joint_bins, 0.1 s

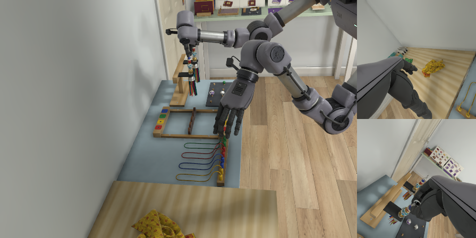R joints 52 2 51 -37 -107 92, 621 -396 275, 1 0 -100, -22 -98 0, 4, tips 15 36 123, 21 57 124, 5 54 124, -12 43 55, -28 40 51. L joints 30 8 115 160 111 -147, 560 266 330, 9 0 -100, -67 -74 -7, 96, tips 15 12 123, 26 -105 124, 5 -106 125, -16 -106 122, -40 -102 103. Torso joints 599. Base. Camera 712 1066 934, 0 -82 -58, -99 8 -11

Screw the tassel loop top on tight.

135 128 114 132 125 144 0 128 128 128 128 128 128 128 129 128 128 128 128 128 128 128 128 128 128 128 128 128 255 128 128 128 128 128 128 128 128 128 128 128 128 128 128 128 128 128 128 128
